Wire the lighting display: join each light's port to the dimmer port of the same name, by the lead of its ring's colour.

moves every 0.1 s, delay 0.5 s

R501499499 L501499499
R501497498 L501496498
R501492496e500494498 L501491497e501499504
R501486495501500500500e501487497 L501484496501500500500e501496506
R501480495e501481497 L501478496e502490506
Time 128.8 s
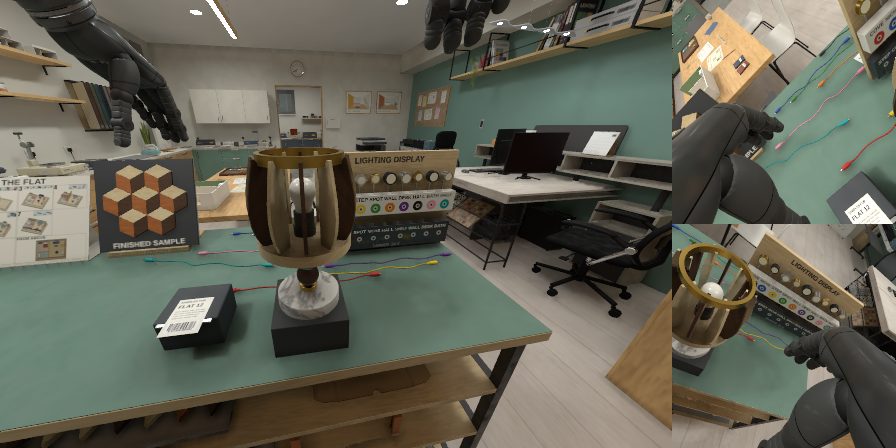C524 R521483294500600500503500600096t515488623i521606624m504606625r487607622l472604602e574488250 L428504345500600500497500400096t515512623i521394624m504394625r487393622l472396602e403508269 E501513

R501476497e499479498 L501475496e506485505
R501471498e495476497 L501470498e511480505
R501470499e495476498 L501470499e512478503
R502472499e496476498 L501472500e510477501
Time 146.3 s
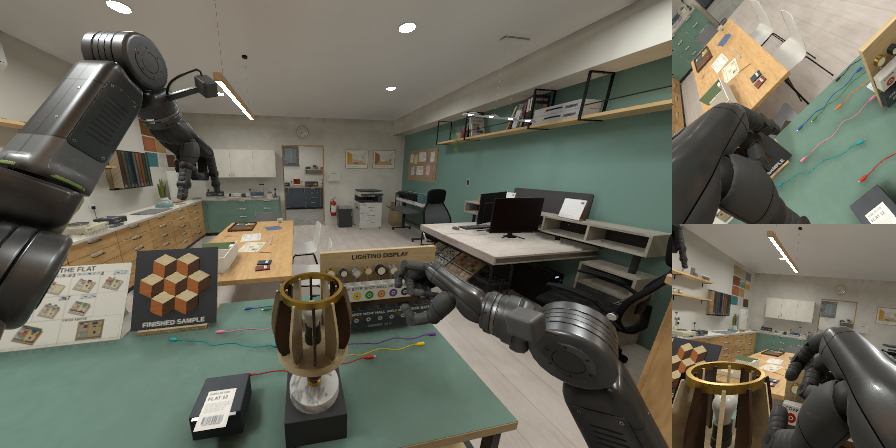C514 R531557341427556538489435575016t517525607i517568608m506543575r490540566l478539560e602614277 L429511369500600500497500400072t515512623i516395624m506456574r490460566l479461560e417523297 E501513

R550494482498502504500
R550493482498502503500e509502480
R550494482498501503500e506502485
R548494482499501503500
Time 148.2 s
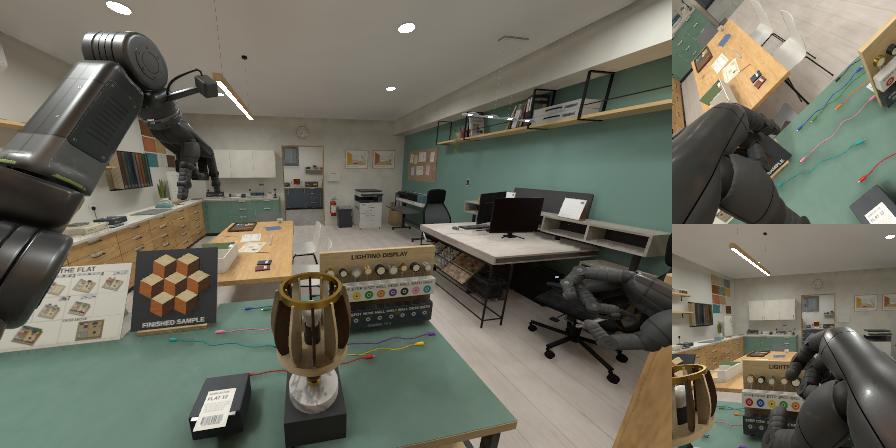C514 R585551322422549540501438578016t517525607i517568608m506543575r490540566l478539560e617614253 L429511369500600500497500400072t515512623i516395624m506456574r490460566l479461560e417523298 E501513

B505491497
R500499499 B508483495
B511476492
B515470490
B518464488
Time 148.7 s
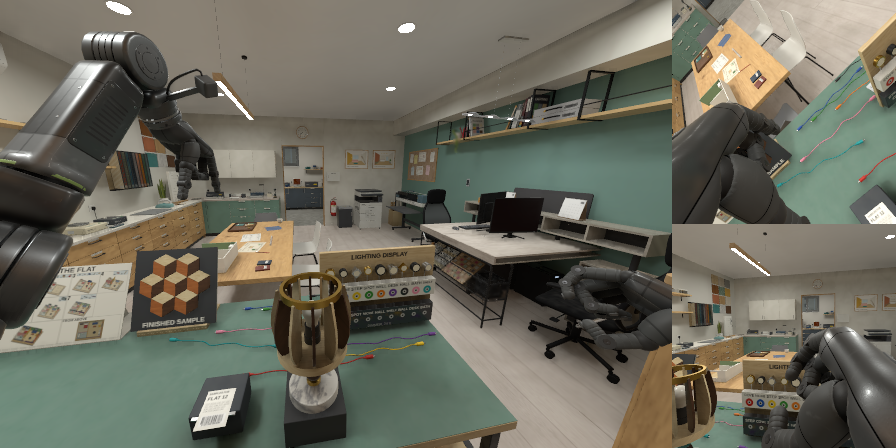C514 R585551323422549540501438578016t517525607i517568608m506543575r490540566l478539560e617614253 L429511369500600500497500400072t515512623i516395624m506456574r490460566l479461560e417523298 E501513

B521458487
B523454485
B525449483
B527445482
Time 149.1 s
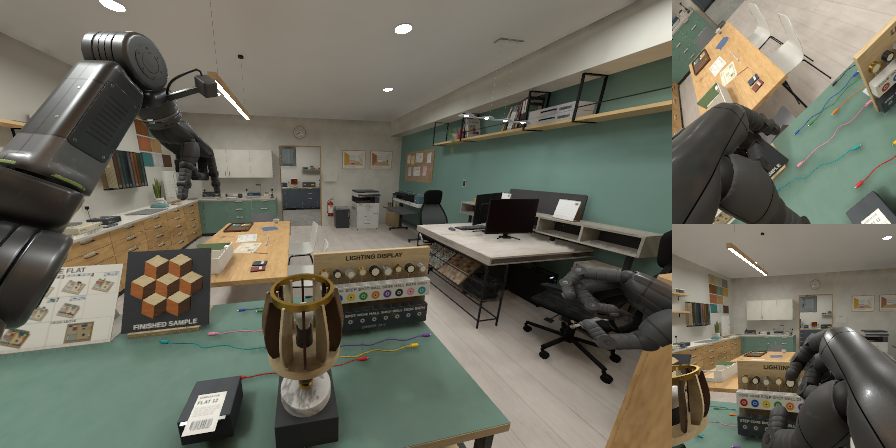C514 R585551323423549540501438578016t517525607i517568608m506543575r490540566l478539560e620614254 L429511369501600500497500400072t515512623i516395624m506456574r490460566l479461560e420523299 E501513

B529441481
B530438480
B531436479
B532434479
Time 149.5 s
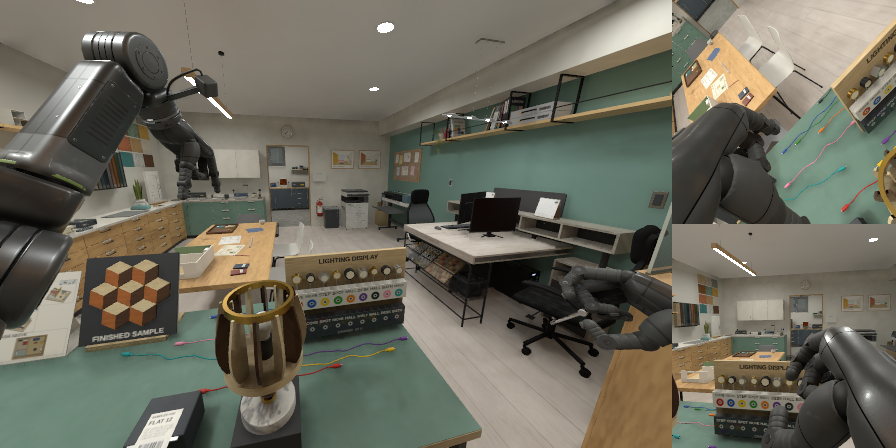C514 R585551322422549540501438578016t517525607i517568608m506543575r490540566l478539560e620614254 L429511369500600500497500400072t515512623i516395624m506456574r490460566l479461560e421523300 E501513

B532433479
B532434479
B531436479
R498498498500500500500 L497499497500500500500 B531437479
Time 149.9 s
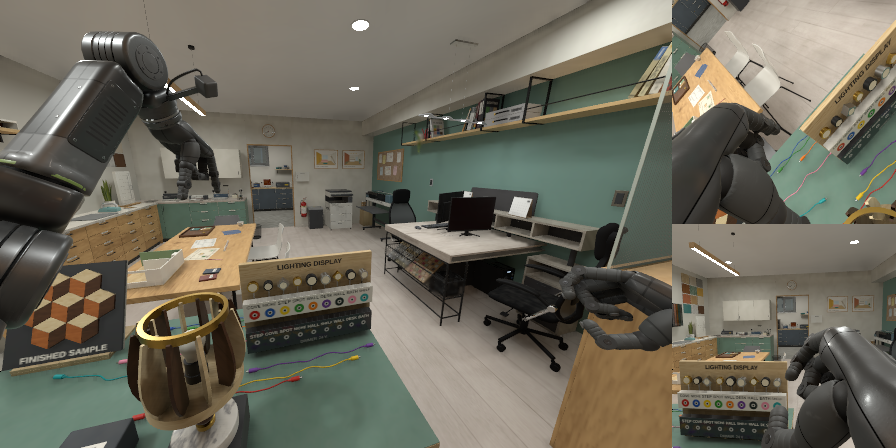C514 R585551322422549540501438578016t517525607i517568608m506543575r490540566l478539560e621614254 L429511369500600500497500400072t515512623i516395624m506456574r490460566l479461560e421523300 E501513

B529439480
B528442481
B527445482
B525450484
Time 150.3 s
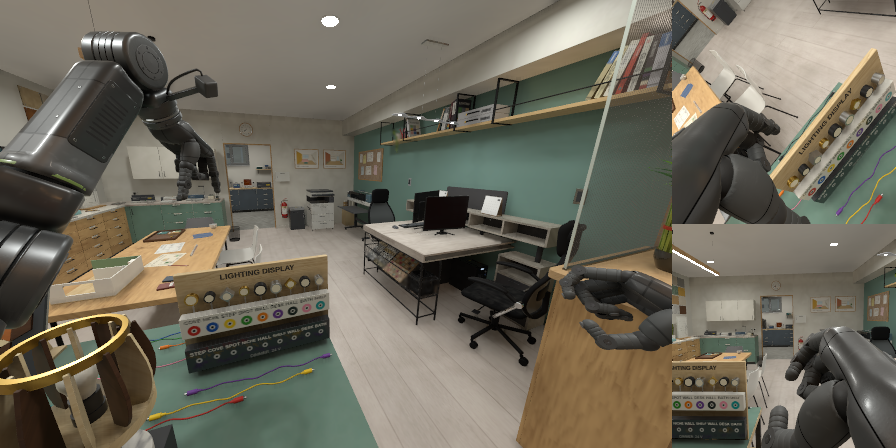C514 R585551322422549540501438578016t517525607i517568608m506543575r490540566l478539560e620614254 L429511369500600500497500400072t515512623i516395624m506456574r490460566l479461560e420523299 E501513

B522455485
B519461487
R496498497 B516467489
B514473492
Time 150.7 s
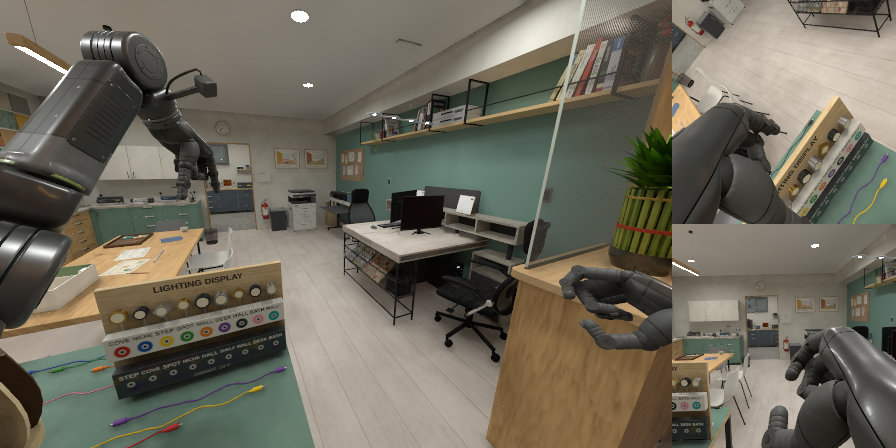C514 R584551322422549540501438579016t517525607i517568608m506543575r490540566l478539560e619614254 L428511369500600500497500400072t515512623i516395624m506456574r490460566l479461560e420523299 E501513

B511479493
B507486495
B503493498
B502496502
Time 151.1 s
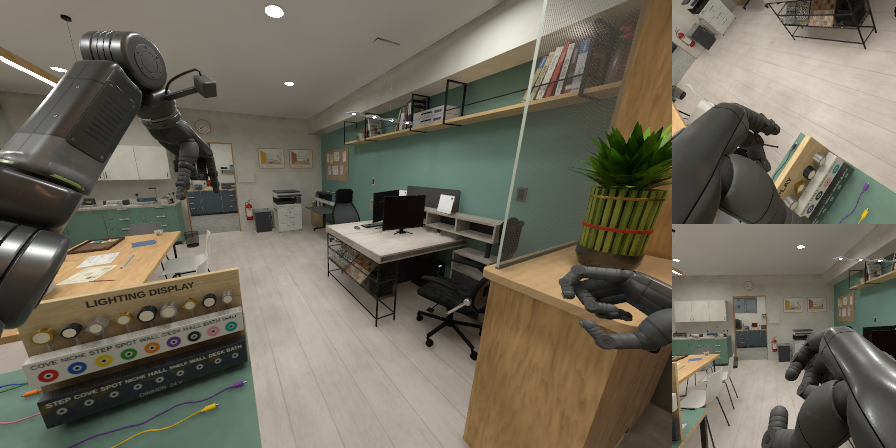C514 R584551322422549540501438579016t517525607i517568608m506543575r490540566l478539560e617614253 L428511369500600500497500400072t515512623i516395624m506456574r490460566l479461560e417523298 E501513

B505495507
B511492515
B516487523
B522482530
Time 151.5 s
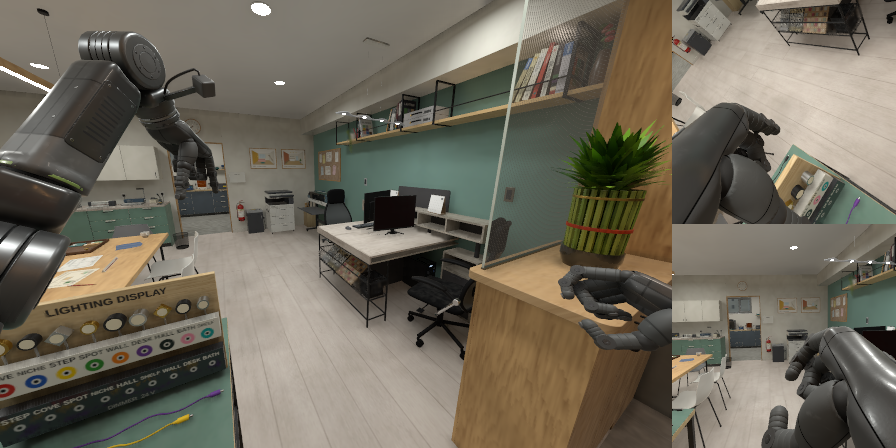C514 R584551322422549540501438579016t517525607i517568608m506543575r490540566l478539560e616614253 L428511369500600500497500400072t515512623i516395624m506456574r490460566l479461560e416523297 E501513

B527477537
B532474544
B536471550
B540469555
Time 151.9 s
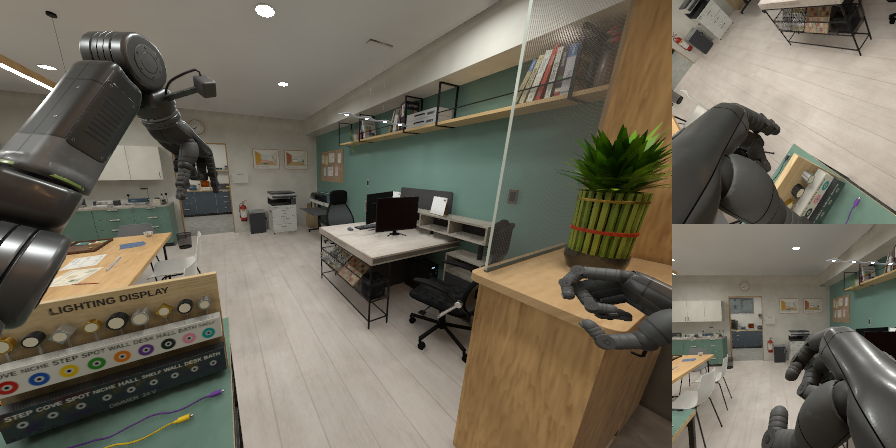C514 R585551323422549540501438578016t517525607i517568608m506543575r490540566l478539560e618615257 L429511369500600501497501400072t515512623i516395624m506456574r490460566l479461560e418523299 E501513

B545465562
B549463567
B552461570
B554459573
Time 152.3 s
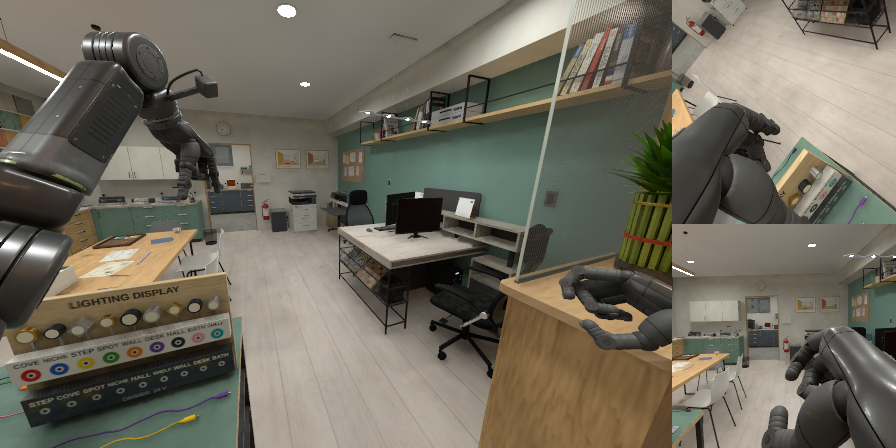C514 R585551323422549540501438578016t517525607i517568608m506543575r490540566l478539560e618614258 L429511369500600500497500400072t515512623i516395624m506456574r490460566l479461560e417523298 E501513

B557457578
B559456580
B559456580
B559456580
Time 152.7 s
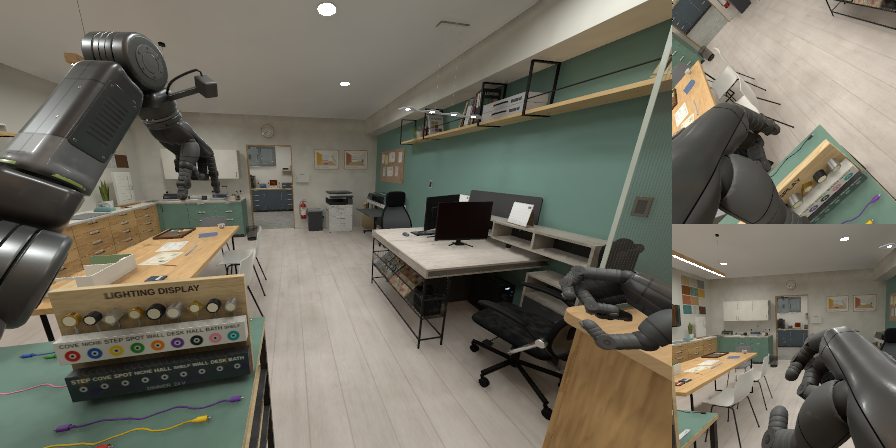C514 R585551323422549540501438578016t517525607i517568608m506543575r490540566l478539560e618614259 L429511369500600500497500400072t515512623i516395624m506456574r490460566l479461560e417523299 E501513

B560455581
B559455580
B558456579
B557458577
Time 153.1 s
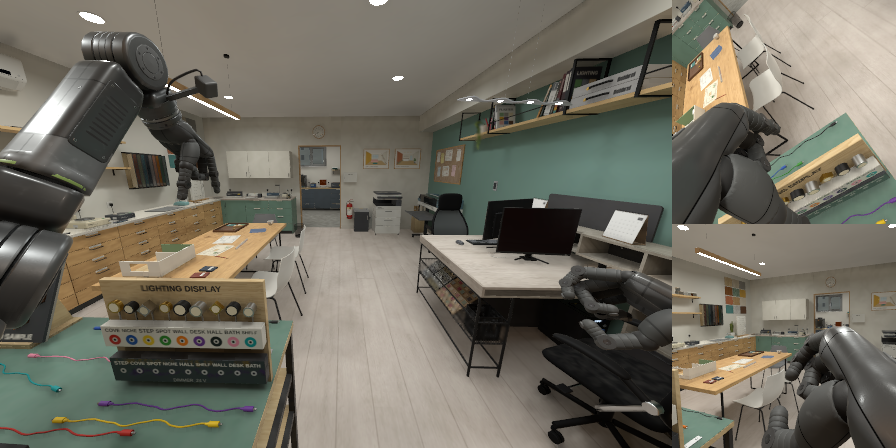C514 R584551323422549540501438578016t517525607i517568608m506543575r490540566l478539560e618614260 L429511369500600500497500400072t515512623i516395624m506456574r490460566l479461560e417523299 E501513

B555459574
B552460571
B547464565
B545466562
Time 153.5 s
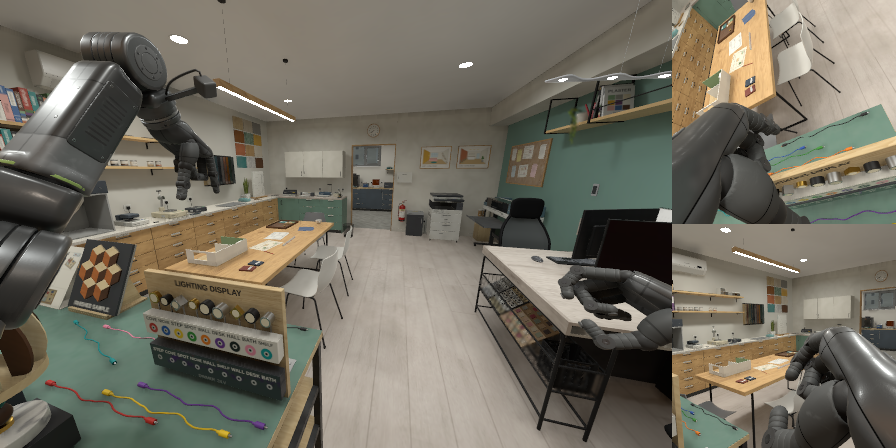C514 R584551323422549540501438579016t517525607i517568608m506543575r490540566l478539560e618614260 L428511369500600500497500400072t515512623i516395624m506456574r490460566l479461560e417523298 E501513

B541468556
B536471550
B532475544
B526479537
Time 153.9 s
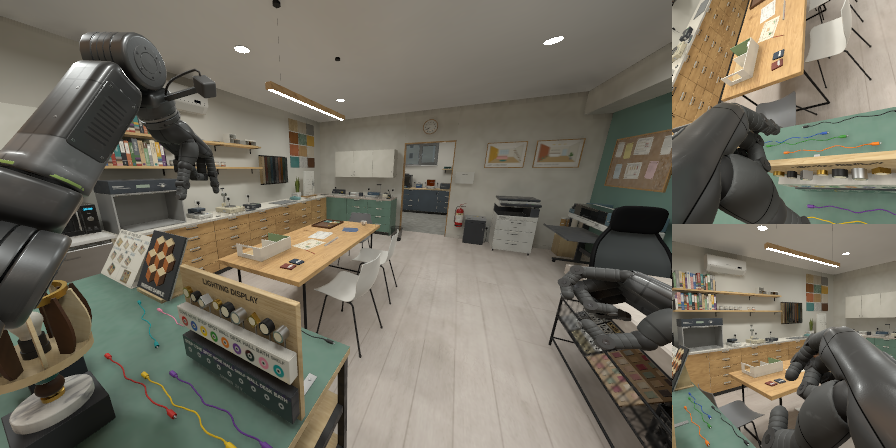C514 R584551322422549539501438579016t517525607i517568608m506543575r490540566l478539560e617614258 L428511369500600500497500400072t515512623i516395624m506456574r490460566l479461560e416523297 E501513

B521482530
B515486522
B511491515
hold
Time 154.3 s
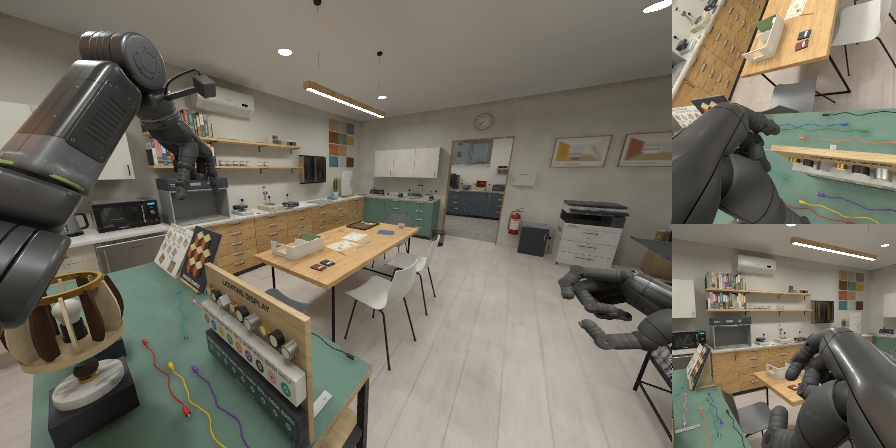C514 R584551322422549540501438579016t517525607i517568608m506543575r490540566l478539560e617614256 L428511369500600500497500400072t515512623i516395624m506456574r490460566l479461560e416523297 E501513

hold
hold
hold
L501499500
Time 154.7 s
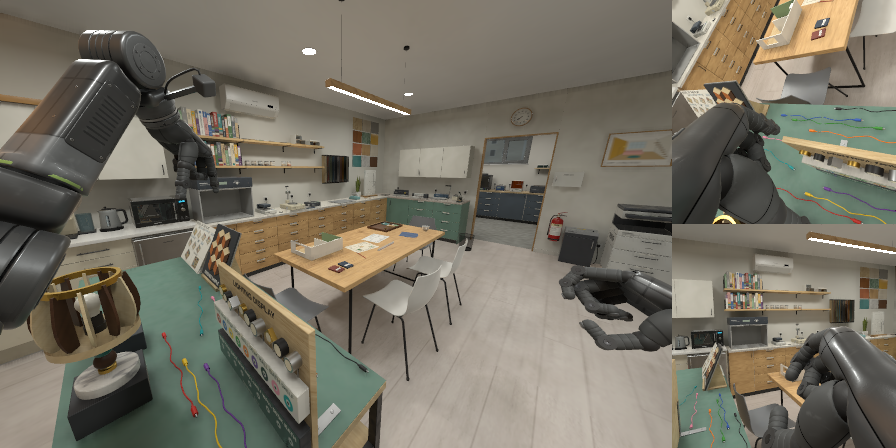C514 R584551322422549540501438579016t517525607i517568608m506543575r490540566l478539560e616614253 L428511369500600500497500400072t515512623i516395624m506456574r490460566l479461560e416523297 E501513

hold
hold
hold
hold
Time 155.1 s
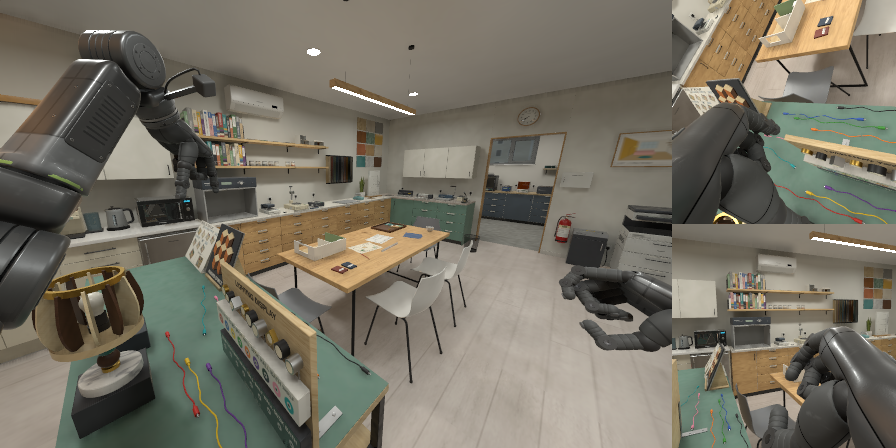C514 R584551322422549540501438578016t517525607i517568608m506543575r490540566l478539560e617614253 L428511369500600500497500400072t515512623i516395624m506456574r490460566l479461560e417523298 E501513

hold
E512511
E538535
E572564
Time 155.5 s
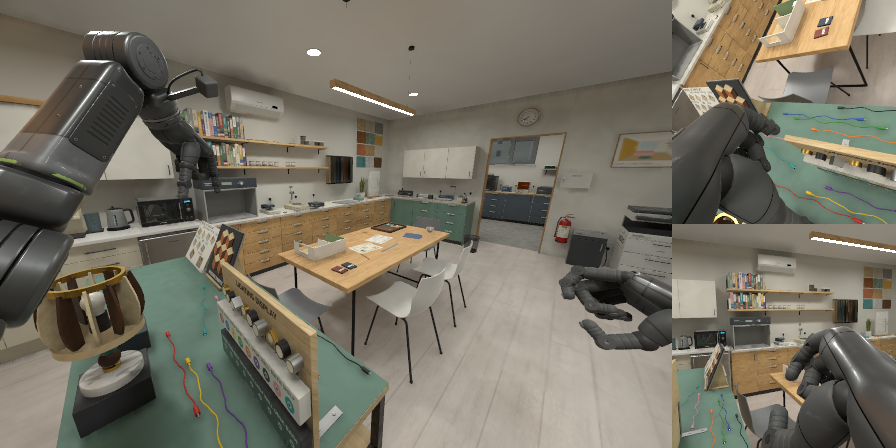C514 R585551323422549540501438579016t517525607i517568608m506543575r490540566l478539560e616614253 L429511369500600500497500400072t515512623i516395624m506456574r490460566l479461560e417522297 E501513

E598588
E607596
E595586
E565559
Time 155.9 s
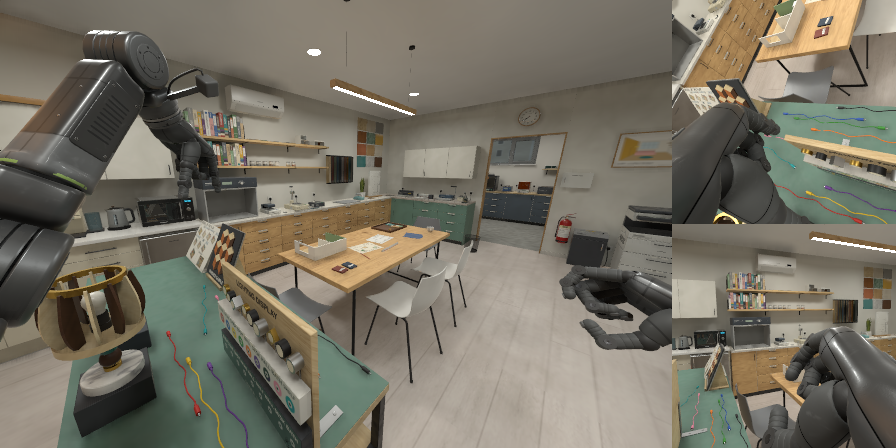C515 R587551321423549541503438578016t517525607i517568608m506543575r490540566l478539560e617614251 L432510371500600500495500400072t515512623i516395624m506456574r490460566l479461560e419522299 E503515

hold
hold
hold
hold
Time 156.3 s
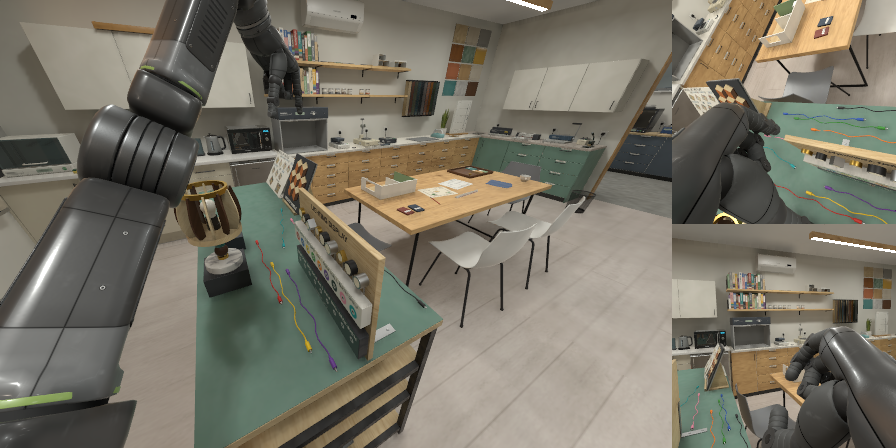C535 R616543281445549567533438572016t517525607i517568608m506543575r490540566l478539560e617606205 L492503387500600500458500409072t515512623i516395624m506456574r490460566l479461560e452514325 E525535

hold
hold
L497511499500501499500t500498500i500501500
L494525500499503499500t500493502i499507502
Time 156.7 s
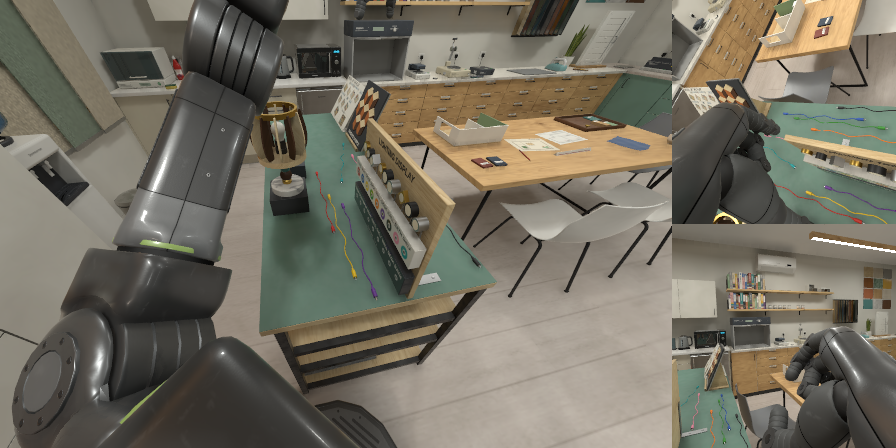C544 R623540262457549576544438565016t517525607i517568608m506543575r490540566l478539560e612603187 L518499387500600500443500418072t515512623i516395624m506456574r490460566l479461560e469511333 E535543

L491542501498505498500t500488501i500511501
L489551501498506497500t500486500i500515499
L488556501498507497500t500488497i500512495e460551519
L488556500497507497500t500491492i500511488e461545513
L489556499497507498500t500489485i500512484e465543508
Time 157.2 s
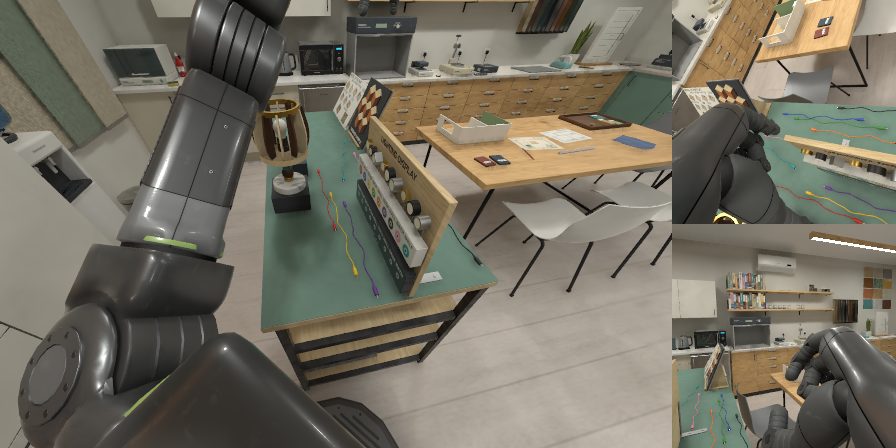C544 R623540262457549576544438565016t517525607i517568608m506543575r490540566l478539560e612603187 L519502387501600500442501418070t515511623i516396624m506456574r490460566l479461560e466516337 E535544

L490556498497507497500t501490485i501511487e469544505
L490557499497507498500t501489489i501510493e469543501
L489557500497507497500t501488495i501509498e468541497
L489558500497507498500i501505500e468536494
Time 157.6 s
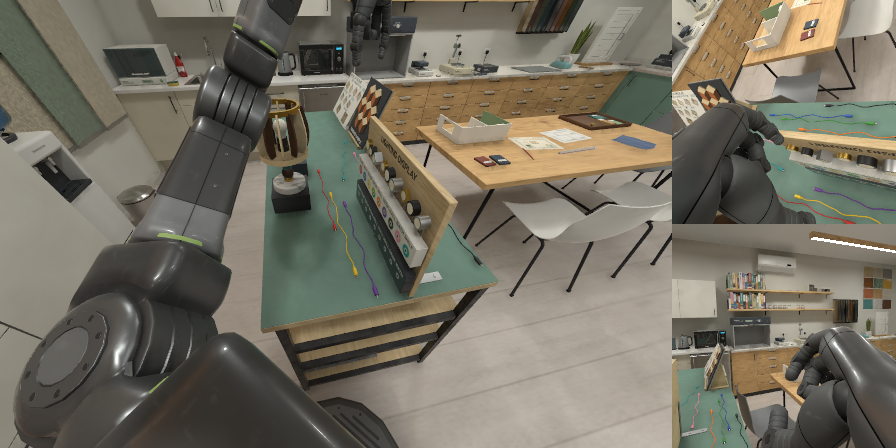C544 R623539262457549576544438565016t517525607i517568608m506543575r490540566l478539560e612603186 L515522387504600498436501424046t515495623i515413622m506456574r490460566l479461560e453535345 E535544

L489555500497507497500t500497499i500504500e470532492
L490556499498507498500e476534491
L490557500498507498500t500501500
L490557500497507498500t500498500
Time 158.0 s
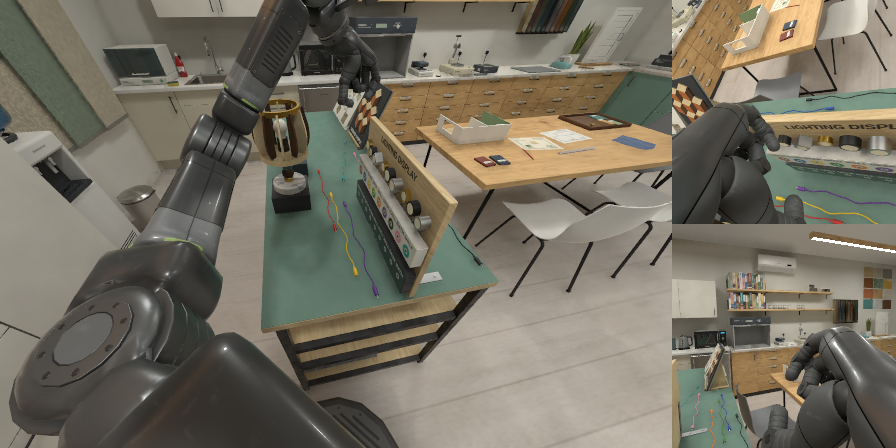C544 R623539262457549576544438565016t517525607i517568608m506543575r490540566l478539560e612603187 L512544387506600494429500430026t516482607i516427607m506456574r490460566l479461560e441552346 E535544

L490556500497507498500t500496499i501505498m500500499r500500499l500500499
L490557499497507498500t500499500i500500501m500501500l499500500
L490557500497507498500t501496499i501504499l500500499
L490556500497506498500t501500501i500498501m500500501l500500501
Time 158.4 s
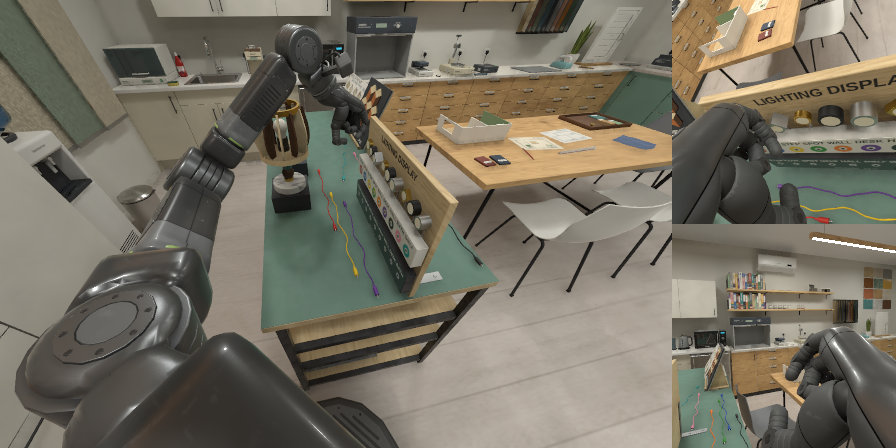C544 R623539262457549576544438565016t517525607i517568608m506543575r490540566l478539560e612603187 L508567387508599490422500437018t517477606i517432608m506456574r490460566l479461560e430566342 E535544

L490557500497507498500
L491556500497507498500r500500501
L491557501497507498500
L491557503497506498500
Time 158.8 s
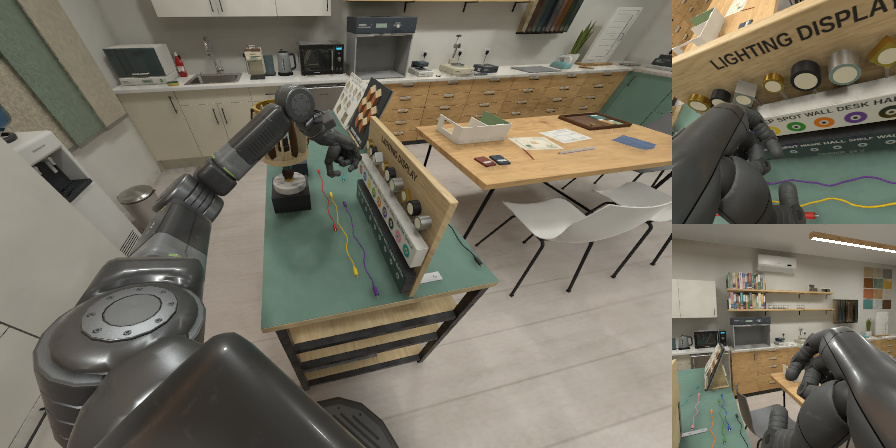C544 R623539262457549576544438565016t517525607i517568608m506543575r490540566l478539560e612603187 L504590387510598485416500445014t517474606i517434607m506457574r490460566l479461559e423575337 E535544

L492556506498506499500l500500499
L494554514498507499500
L496551520497507499500
L499539521498506499500
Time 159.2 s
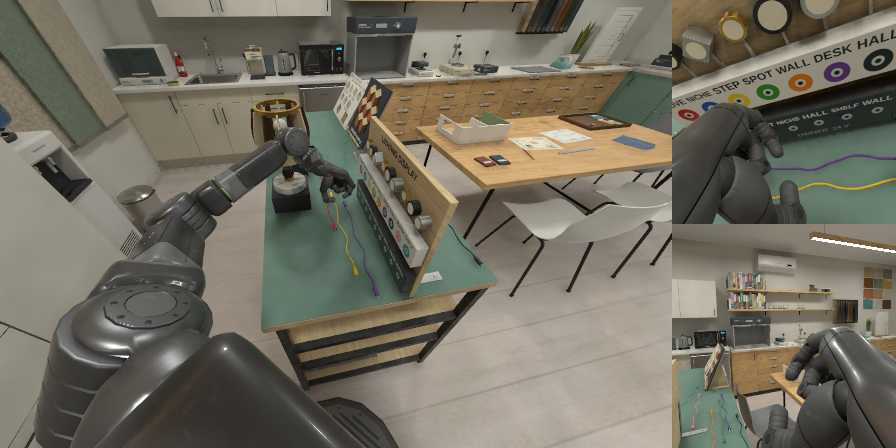C544 R623539262457549576544438565016t517525607i517568608m506543575r490540566l478539560e612603187 L501612387511597480412500453014t518474606i518432608m506457575r490460566l479461560e420582333 E535544

L500526517499504499500
L500513510
hold
hold
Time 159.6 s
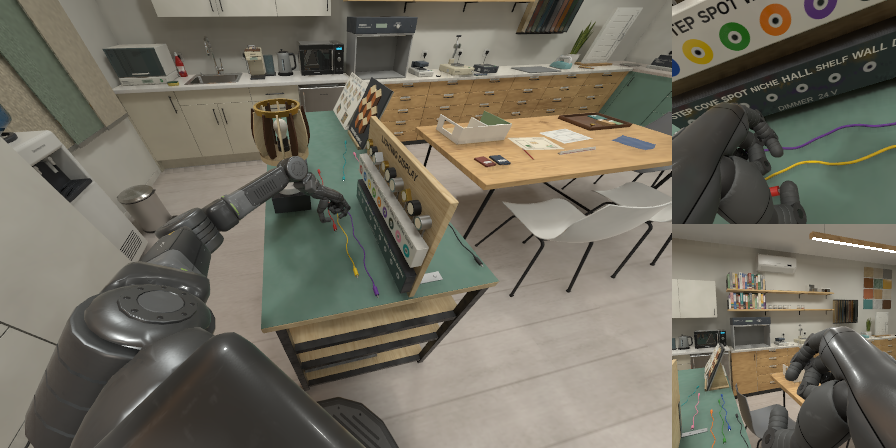C544 R623539262457549576544438565016t517525607i517568608m506543575r490540566l478539560e612603187 L498635391511596475408500461015t518474606i518432608m506457575r490460566l479461559e427590333 E535544

hold
hold
hold
hold
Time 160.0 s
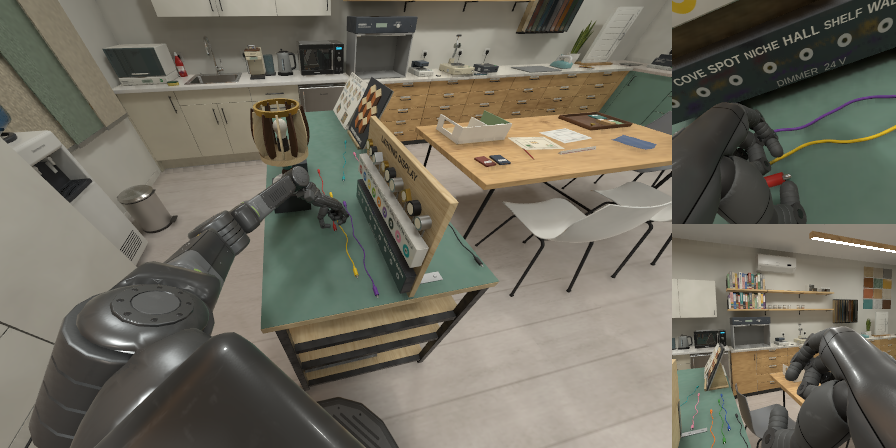C544 R623539262457549576544438565016t517525607i517568608m506543575r490540566l478539560e612603186 L498644396511595472406501466015t518474606i518432608m506457575r490460566l479461559e436592335 E535544

hold
L499498499
hold
hold
